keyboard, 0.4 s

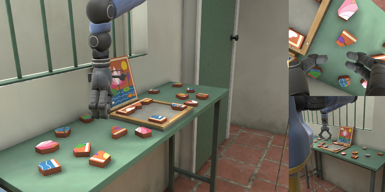R -150 325 871, 0 100 0, -12 0 -99, 48, tips 0 -36 159, 15 35 161, -15 35 161. Base. Camera 1189, -1 28 96, 100 2 0

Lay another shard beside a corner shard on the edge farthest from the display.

> a46 s100 q14
